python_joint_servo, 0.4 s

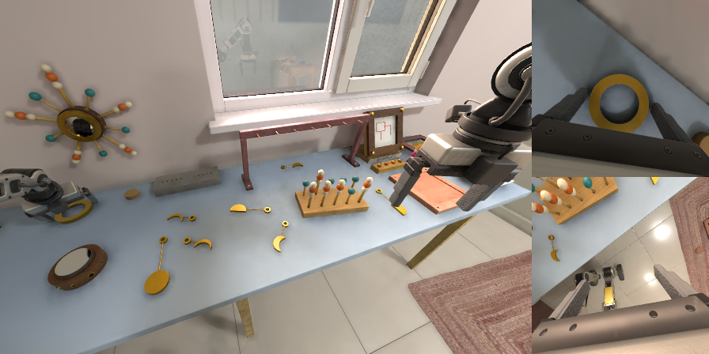R joints -24 133 26 116 -55 71 -141, 377 -273 248, 0 0 -100, 0 -100 0, 110. L joints 81 65 -119 41 -77 38 -151, 468 703 19, 30 35 -89, 75 -66 0, 110. Torso joints 361. Base. Camera 125 8 486, 78 7 -63, 9 -100 0
right.servo_j([-0.413, 2.328, 0.459, 2.018, -0.963, 1.233, -2.468])
right.gripper.move(0.110)
left.servo_j([1.418, 1.142, -2.081, 0.723, -1.348, 0.666, -2.639])
left.gripper.move(0.110)
torso.move(0.361)
base.move(0.000, 0.000, 0.000)

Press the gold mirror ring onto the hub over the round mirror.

right.servo_j([-0.413, 2.328, 0.458, 2.019, -0.963, 1.233, -2.468])
left.servo_j([1.417, 1.146, -2.078, 0.725, -1.344, 0.665, -2.646])
left.gripper.move(0.085)
